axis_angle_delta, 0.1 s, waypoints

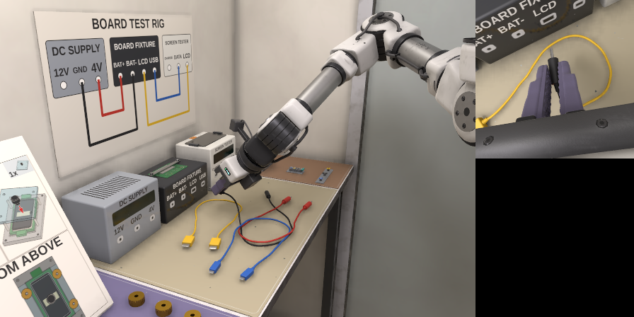R 744 80 70, 71 -3 -70, -4 -100 1, 10. Base. Camera 174 731 430, 59 -74 -32, -78 -62 0

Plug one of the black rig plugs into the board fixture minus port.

position: 1.3 2.3 -1.5; rotation: 0.01 -0.01 1.00 14.4; gripper: 0.0
base: 0.0 -0.1 0.0
